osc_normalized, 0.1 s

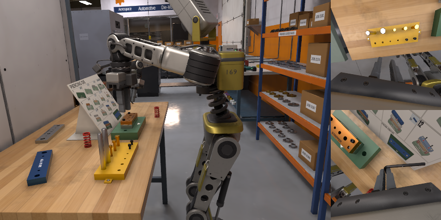R 444 -234 974, 16 34 -93, 84 -54 -5, 5. L 335 385 1083, 0 0 -100, -34 -94 0, 23. Base. Camera 128 1194 1283, 8 -96 -25, -100 -8 -4

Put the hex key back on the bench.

[0.009, -0.102, -0.006, -0.091, 0.062, -0.012, 1.00, 0.000, 0.000, 0.000, 0.000, 0.000, 0.000, 0.59, 0.000, 0.000, 0.000]
